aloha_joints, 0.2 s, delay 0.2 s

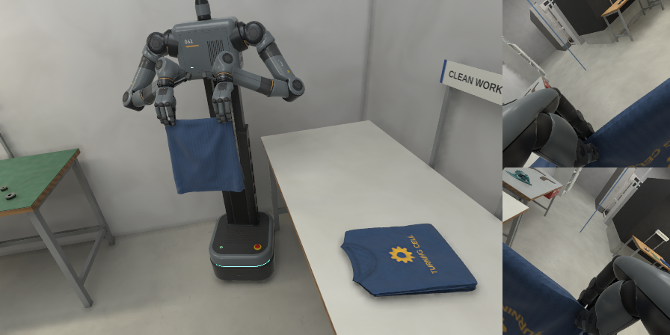R joints 12 39 -44 144 1 -97 60, 437 -106 1241, 10 1 -99, 99 0 10, 3, tips 16 34 124, 24 53 126, 6 53 125, -13 48 121. L joints 13 36 -45 142 -1 -98 58, 442 97 1241, 11 0 -99, -99 1 -11, 5, tips 17 -32 124, 24 -53 126, 6 -54 125, -13 -49 122. Torso joints 941. Base. Camera 1517 356 1655, -85 -13 -51, -9 99 -11
[0.232, 0.632, -0.779, 2.479, -0.012, -1.707, 1.007, 0.05, 0.017, -0.032, 0.124, 0.024, -0.053, 0.126, 0.006, -0.054, 0.125, -0.013, -0.049, 0.122, 0.218, 0.685, -0.770, 2.509, 0.015, -1.689, 1.045, 0.03, 0.016, 0.034, 0.124, 0.024, 0.053, 0.126, 0.006, 0.053, 0.125, -0.013, 0.048, 0.121, 0.941, 0.000, 0.000, 0.000]

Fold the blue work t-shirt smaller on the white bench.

[0.234, 0.631, -0.773, 2.469, -0.004, -1.700, 1.004, 0.00, 0.019, -0.055, 0.116, 0.023, -0.040, 0.120, 0.006, -0.047, 0.122, -0.012, -0.048, 0.120, 0.260, 0.734, -0.791, 2.502, 0.056, -1.676, 1.097, 0.00, 0.019, 0.055, 0.116, 0.023, 0.040, 0.120, 0.006, 0.047, 0.122, -0.012, 0.047, 0.121, 0.941, 0.010, 0.000, -0.004]
